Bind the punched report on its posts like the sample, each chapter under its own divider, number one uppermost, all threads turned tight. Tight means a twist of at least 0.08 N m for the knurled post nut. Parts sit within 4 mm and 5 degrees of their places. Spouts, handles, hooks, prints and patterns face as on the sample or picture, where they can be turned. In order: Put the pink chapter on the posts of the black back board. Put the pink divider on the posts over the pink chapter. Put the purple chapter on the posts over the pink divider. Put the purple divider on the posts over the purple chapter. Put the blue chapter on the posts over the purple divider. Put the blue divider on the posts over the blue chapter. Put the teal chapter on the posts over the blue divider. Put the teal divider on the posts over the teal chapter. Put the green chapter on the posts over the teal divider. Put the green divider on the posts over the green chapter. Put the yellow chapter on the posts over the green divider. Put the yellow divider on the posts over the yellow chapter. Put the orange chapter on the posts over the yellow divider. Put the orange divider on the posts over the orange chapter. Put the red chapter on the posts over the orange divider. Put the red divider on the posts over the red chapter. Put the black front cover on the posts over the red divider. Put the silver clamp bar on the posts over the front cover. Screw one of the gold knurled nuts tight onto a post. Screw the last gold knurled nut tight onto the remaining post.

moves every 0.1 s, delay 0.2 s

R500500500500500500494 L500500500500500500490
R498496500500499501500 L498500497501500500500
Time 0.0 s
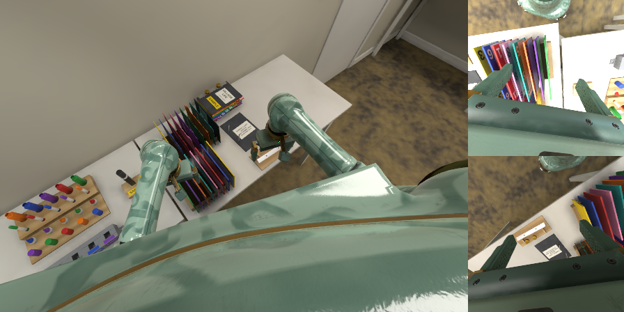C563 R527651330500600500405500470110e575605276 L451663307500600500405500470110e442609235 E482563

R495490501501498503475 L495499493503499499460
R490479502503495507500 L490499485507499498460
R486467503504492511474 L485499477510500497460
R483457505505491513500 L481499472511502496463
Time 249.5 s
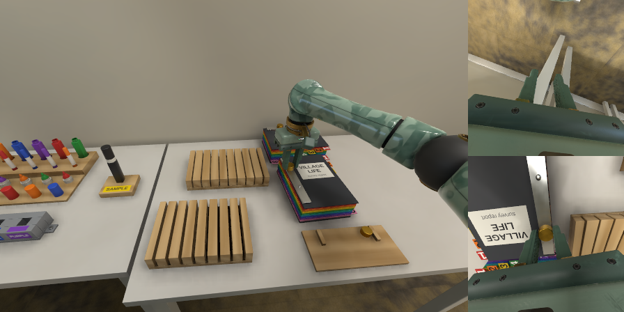C537 R540601370500600500400500497024e584549311 L450671272518595523403521488029e436615186 E488537

R500500498500557500500
R500500498499556500500
R500500498499555500500
R500500498499549500500
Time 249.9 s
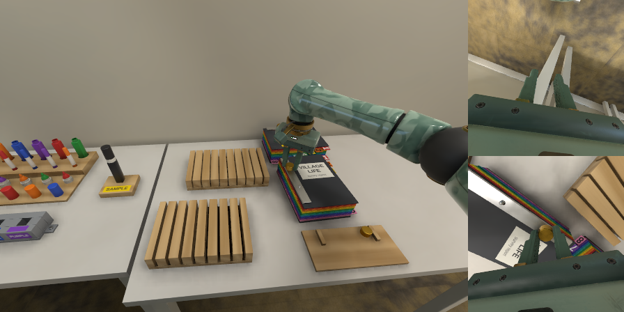C537 R540601370499600500428499570024e584546311 L450671272518596523403521488029e436615186 E488537

R500500498500541499500
R500500498500524499500
R500500499500509500500
hold
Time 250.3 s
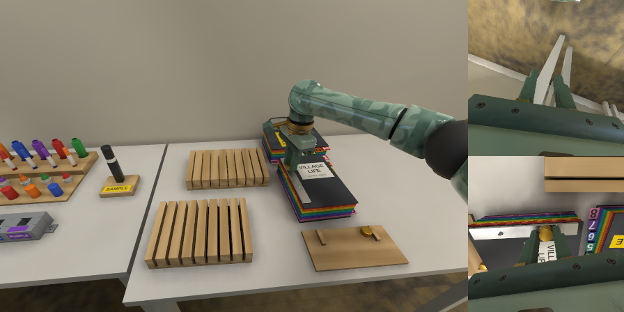C537 R540601370500600501477499597024e584543311 L450671272518596523403521488029e436615186 E488537

hold
R500500499499484500510
R500500499499468500508
R500499499500455500500
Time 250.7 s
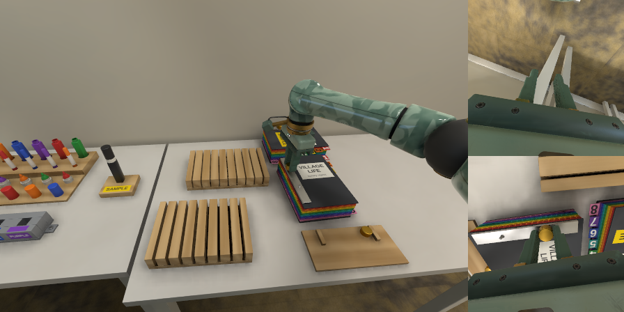C537 R540601370500600500471500596034e584544311 L450670272518595523403521488029e436615186 E488537

R500499500501448500500
R500499500500444500500
R500500500500444500500
R500499500500444500500
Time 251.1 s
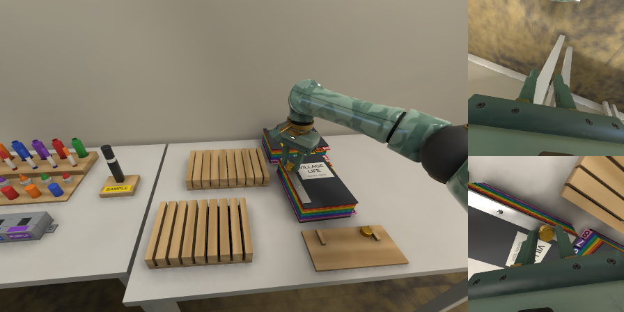C537 R540601370500600500416500554032e584547311 L450670272518595523403521488029e436615187 E488537

R500499499500444500500
R500500499500444500500
R500500500500444500500
R500500500500444500500
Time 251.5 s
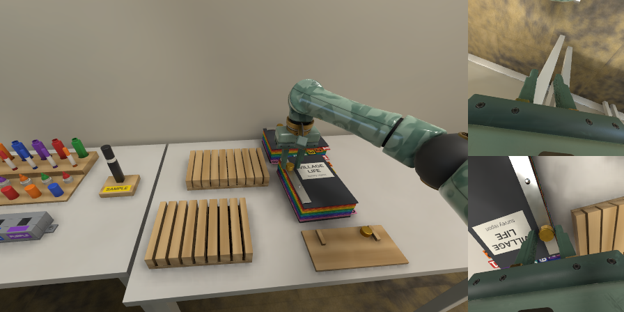C537 R540601370500600500403500477032e583550311 L450670272518595523403521488029e436615186 E488537

R500499500500444500500
R501500499500444500500
R501499500500445500500
R500500500500445500500
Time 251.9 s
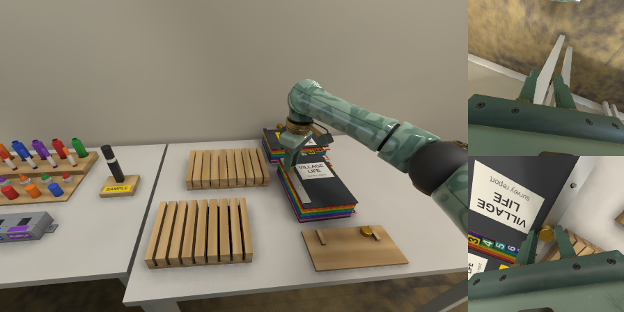C537 R541601370500600500449500414032e582554311 L450670272518595523403521488029e436615186 E488537

R499499500500444500500
R500500499500444500500
R500500499500444500500
R500500499500444500500
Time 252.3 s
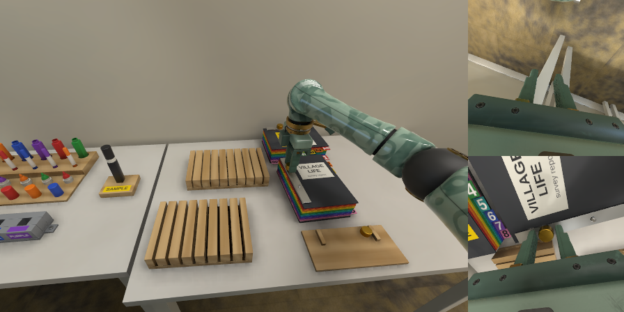C537 R540601370500600500526499404032e581557311 L450670272518595523403521488029e436615186 E488537

R500499500501444500500
R500499500501444500500
R500500500500444500500
R500500500500444500500
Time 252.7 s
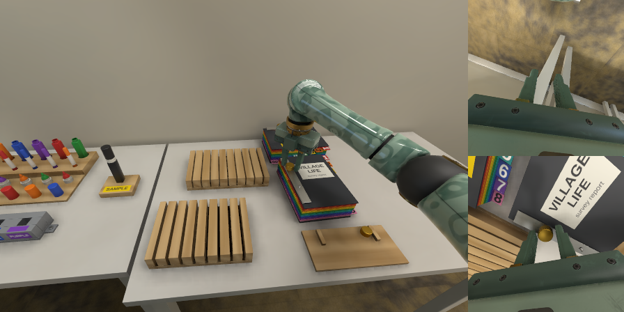C537 R541601370500600500588500452032e580560310 L450670272518595523403521488029e436615186 E488537

R500500500500444500500
R500499499500444500500
R500500499500445500500
R500500500500451500500
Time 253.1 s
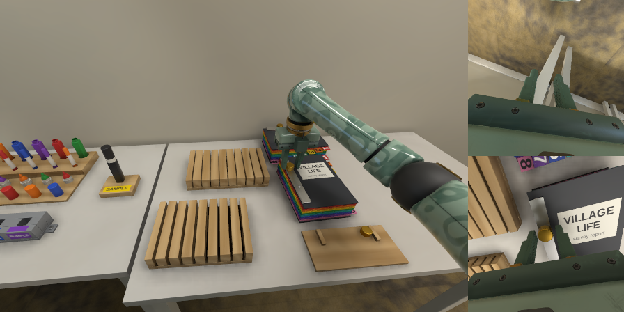C537 R540601370500600500595500530032e578564310 L450670272518595523403521488029e436615186 E488537

R500500500500462500488
R500499499500491500500
R501499500500522500500
R501499500500543500500
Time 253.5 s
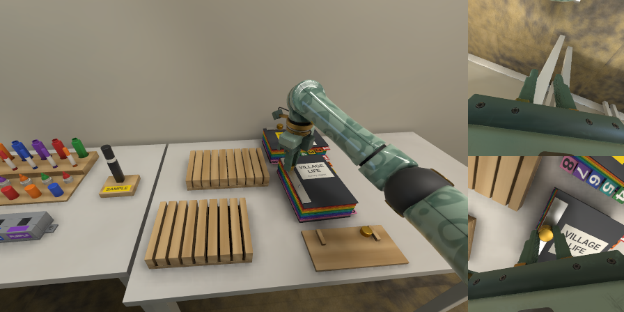C537 R540601370500600500570500571024e577565310 L450671272518595523403521488029e436615186 E488537

R501499500500552500495
R501499500500556500500
R501499500500557500500
R501499500500557499500e503494500
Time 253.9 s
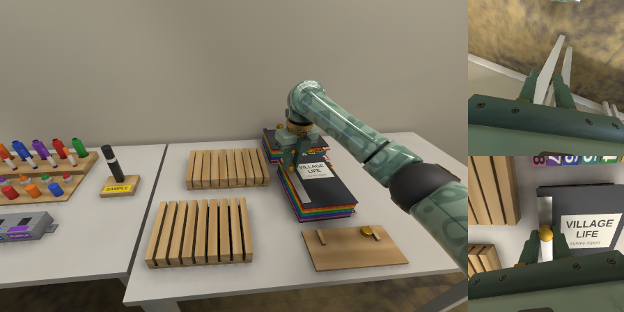C537 R540601370500600500599500511024e579562310 L450671272518595523403521488029e436615186 E488537

R501499500500557499500
R501499500500557500500
R501499500500557500500
R501499500500556499500
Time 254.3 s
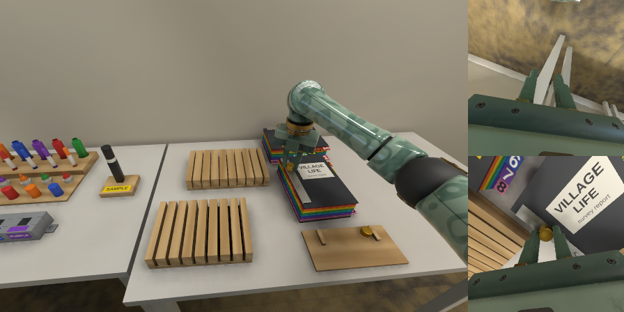C537 R540601370500600500577500436024e580560310 L450671272518595523403521488029e436615186 E488537

R501499499500556499500
R501499499500556500500
R501499499500557500500
R501499499500557500500
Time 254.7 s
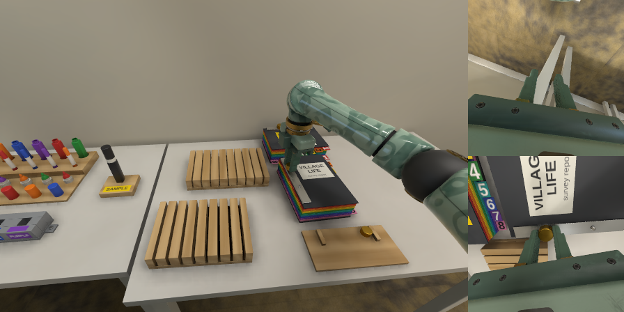C537 R540601370500600500507500400024e582556311 L450671272518595523403521488029e436615186 E488537

R501499499499556500500
R501499499499556500500
R501499499500556500500
R501499499500556500500
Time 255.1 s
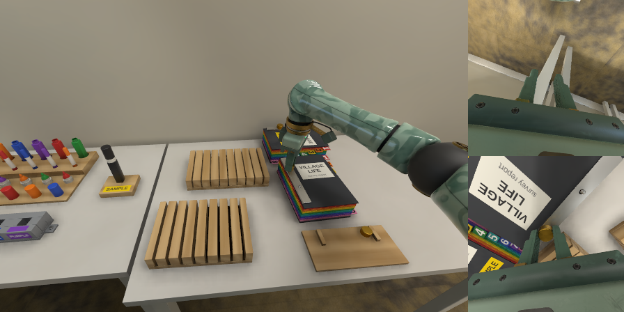C537 R540601370500600500433500426024e583552311 L450671272518596523403521488029e436615186 E488537

R501499498499556500500
R501499498499557500500
R501499498499557500500
R501499498500556500500
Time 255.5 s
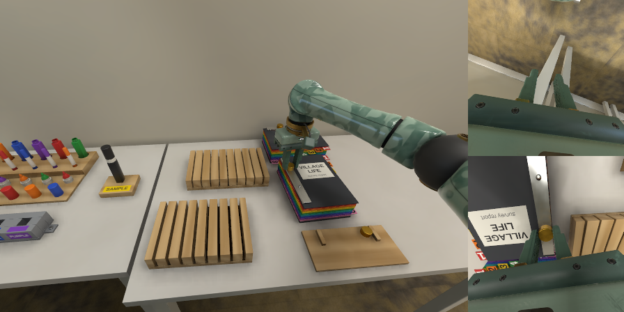C537 R540601370500600500400500497024e584549311 L450671272518596523403521488029e436615186 E488537

R500499498500556499500
R500499498499556500500
R500499498499555500500
R500499499500549500500
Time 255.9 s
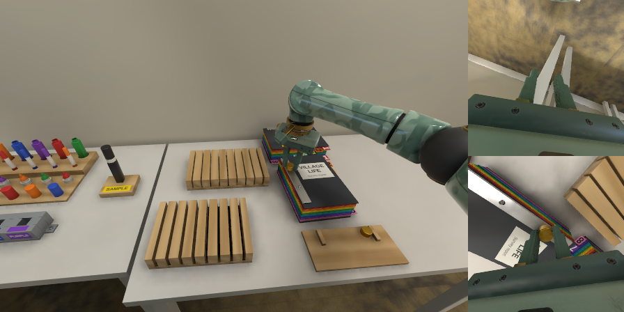C537 R540601370500600500428500570024e584546311 L450671272518596523403521488029e436615186 E488537

R500499499500541500500
R500499499500525500500
hold
hold
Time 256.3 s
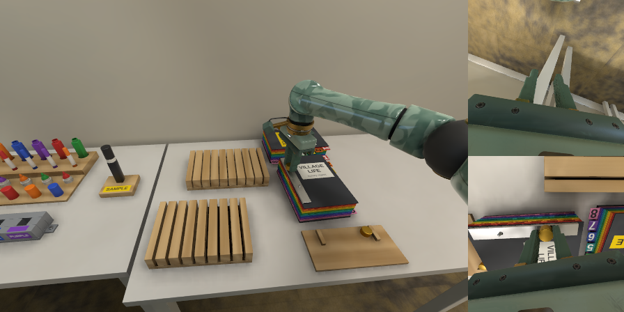C537 R540601370499600500477500597024e584543311 L450671272518596523403521488029e436615186 E488537

hold
R500499499500484500510
R500499499500467500508
R500499499500455500500
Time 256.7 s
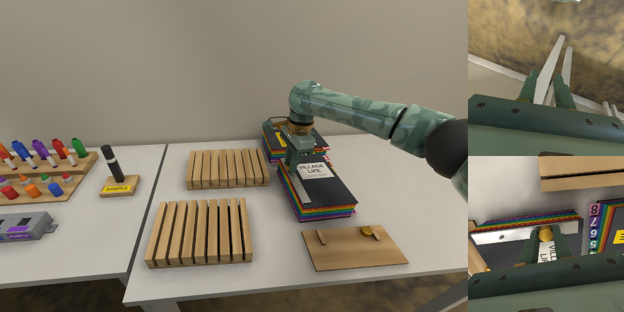C537 R540601370500600500471500596024e584543311 L450671272518596523403521488029e436615186 E488537

R501500499500448500500
R500500500500445500500
R500500500500444500500
R500499500500444500500
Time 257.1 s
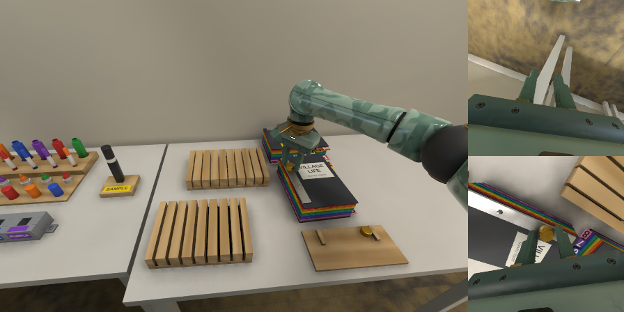C537 R541601370500600500416500554032e584547311 L450671272518595523403521488029e436615186 E488537

R500499499500444500500
R500500499500444500500
R500500500500444500500
R500500500500444500500
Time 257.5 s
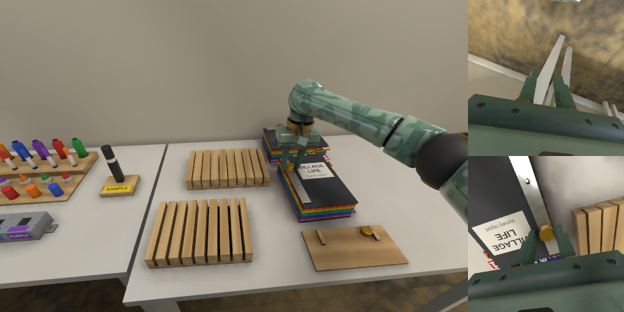C537 R541601370500600500403500477032e583550311 L450671272518595523403521488029e436615186 E488537

R500499500500444500500
R501500499500444500500
R501500500501445500500
R500500500501445500500
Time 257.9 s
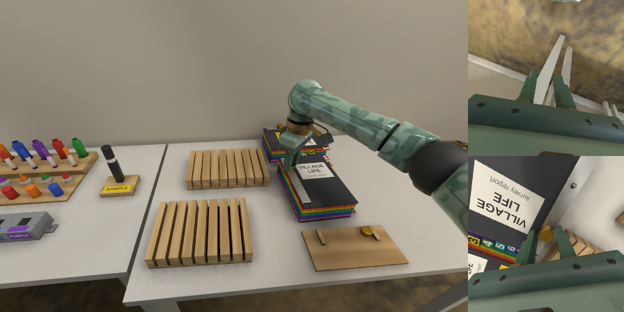C537 R541601370500600499449499414032e582554311 L450671272518595523403521488029e436615186 E488537

R500499500500444500500
R500499499500444500500
R500500500500444500500
R500500500500444500500
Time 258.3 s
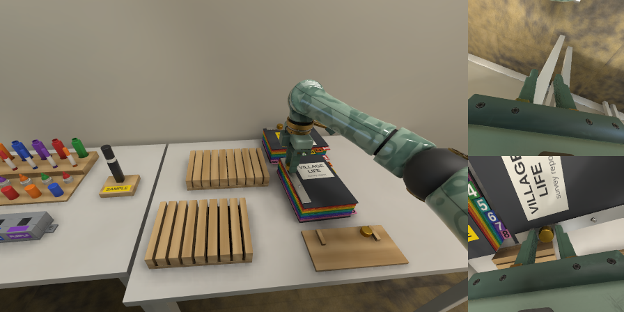C537 R541601370500600500526500404032e581557311 L450671272518595523403521488029e436615186 E488537

R500500500500444500500
R500499499501444500500
R500500499501444500500
R500499500500444500500
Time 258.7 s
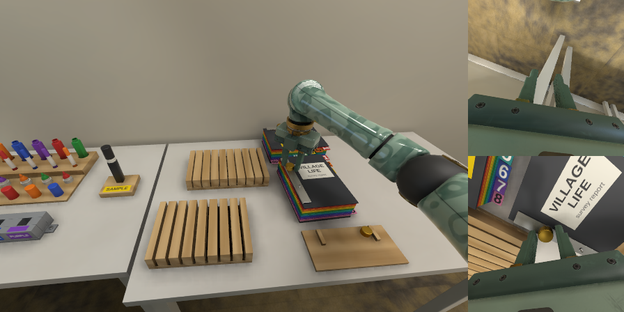C537 R541601370500600500588500452032e580560310 L450671272518595523403521488029e436615186 E488537

R499500500500444500500
R500499500500444500500
R500500499500445500500
R500499499500451500500
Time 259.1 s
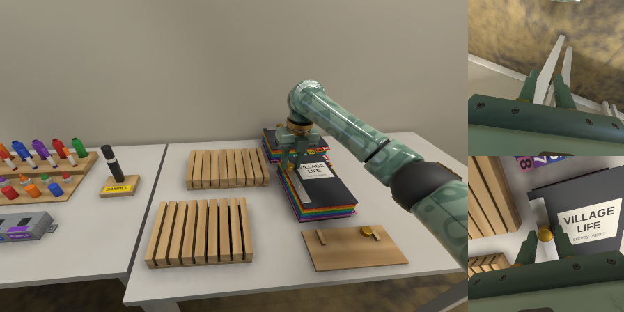C537 R541601370500600500595500530032e578563310 L450671272518595523403521488029e436615186 E488537

R500500500500463500489
R500500500500492500500
R501500500500522500495
R501500500500543500500
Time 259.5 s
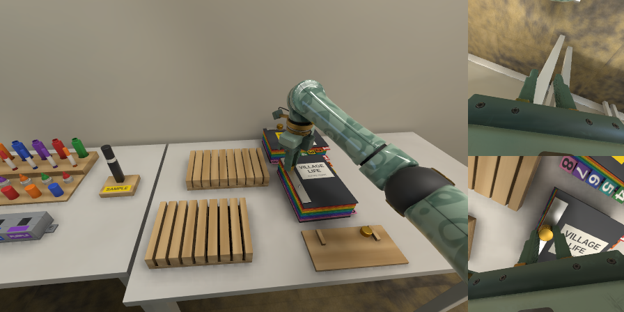C537 R541601370500600500571500571024e577565310 L450671272518595523403521488029e436615187 E488537

R501500500500552500494
R501500500500556500500e503495501
R501500500500557500500
R501500500500557499500
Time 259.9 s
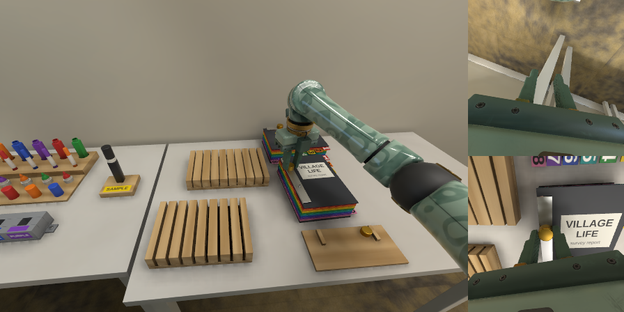C537 R540601370500600500599500511024e579563310 L450671272518595523403521488029e436615187 E488537

R501500500500557499500
R501500500500556500500
R501500500500556500500
R502500500500556499500
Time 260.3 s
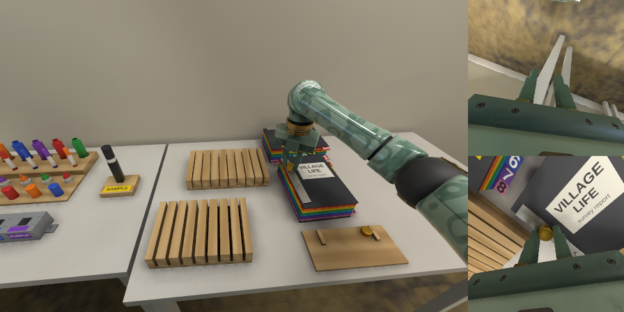C537 R540601370500600500577500436024e580560310 L450671272518595523403521488029e436615187 E488537

R502500500500557499500
R502500500500557500500
R502500499500557500500
R502500499499557499500
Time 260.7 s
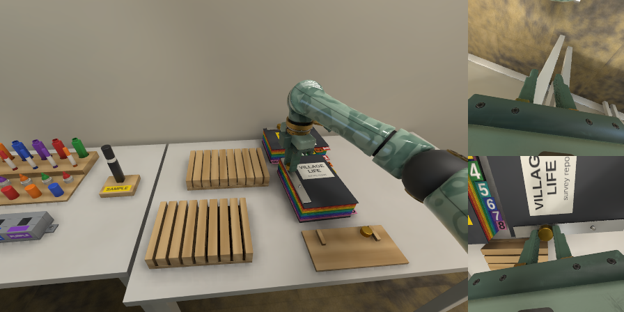C537 R540601370500600500507500400024e582556311 L450671272518595523403521488029e436615187 E488537

R502500499499557499500
R501500499500556500500
R501500499500556500500
R501500499499557500500
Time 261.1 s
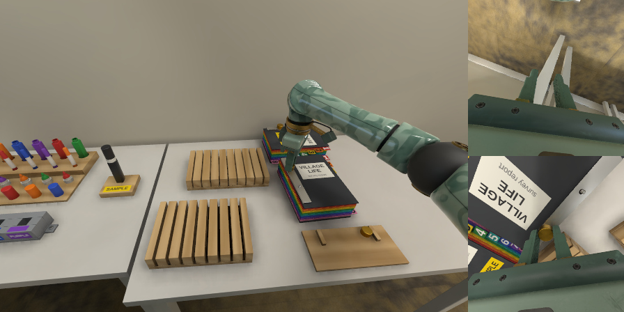C537 R540601370500600500433500426024e583553311 L450671272518595523403521488029e436615186 E488537

R501500498499557500500
R501500498500556500500
R501500498500556500500
R501500498499557500500
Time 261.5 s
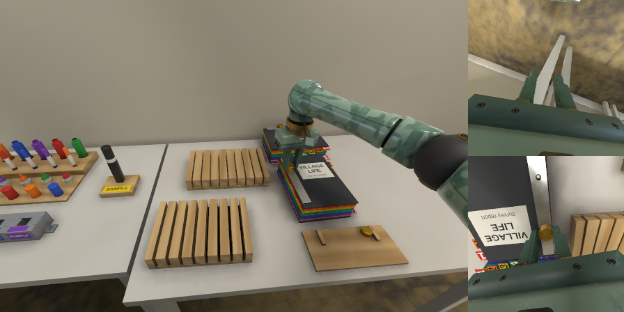C537 R540601370500600500400500496024e583549311 L450671272518596523403521488029e436615186 E488537

R501500498499557500500
R500500498499557500500
R500500498500555500500
R500500499500549500500
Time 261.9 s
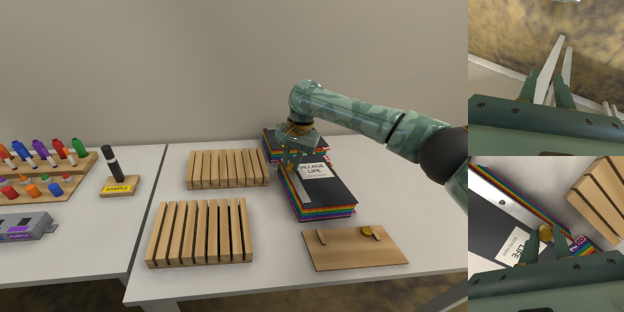C537 R541601370500600500428500570024e584546311 L450671272518595523403521488029e436615186 E488537

R500500499499541500500
R500500499499525500500
hold
hold
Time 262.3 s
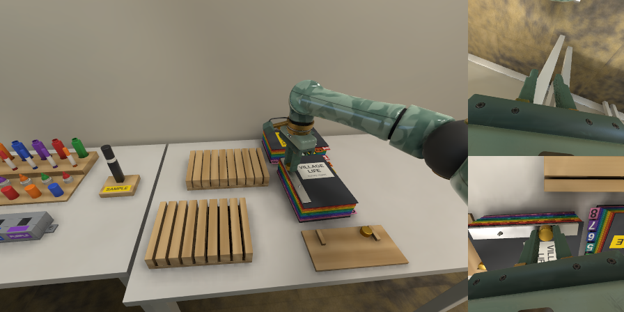C537 R541601370499600500477500597024e584543311 L450671272518595523403521488029e436615186 E488537

R500500499500500500500
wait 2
R500500499500484500510
R500500499500468500508
R500500499500455500500
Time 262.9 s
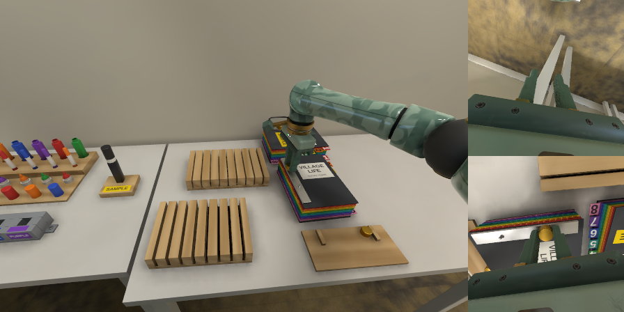C537 R541602370500600500471500596033e584544311 L450671272518595523403521488029e436615186 E488537

R500500500500448500500
R500500500500445500500
R501499500500444500500
R500499500500444500500
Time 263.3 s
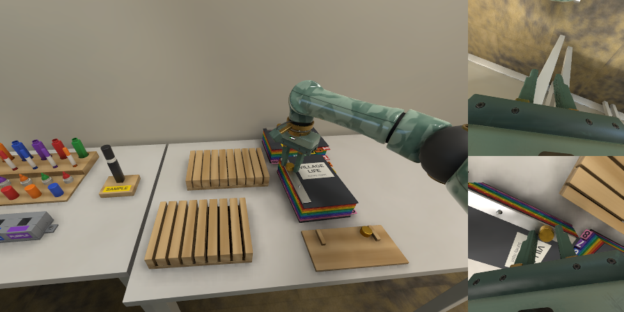C537 R541602370500600500416500554032e584547311 L450671272518595523403521488029e436615186 E488537

R500500499500444500500
R500500499500444500500
R500499500500444500500
R500500500500444500500
